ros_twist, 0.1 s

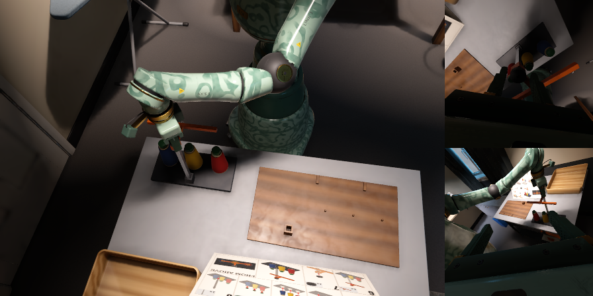R 401 -72 516, 7 91 -40, 96 -18 -23, 110. L 560 274 269, 0 2 -100, -12 -99 -1, 44. Base. Camera 639 762 1020, -19 -45 -87, -83 55 -10

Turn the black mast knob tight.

right_twist: {linear: {x: 0.000, y: 0.000, z: 0.000}, angular: {x: 0.00, y: 0.00, z: 0.00}}
right_gripper: {position: 0.110}
left_twist: {linear: {x: 0.000, y: 0.000, z: 0.000}, angular: {x: 0.05, y: -0.01, z: 1.99}}
left_gripper: {position: 0.044}
cmd_vel: {linear: {x: 0.000, y: 0.000}, angular: {z: 0.00}}
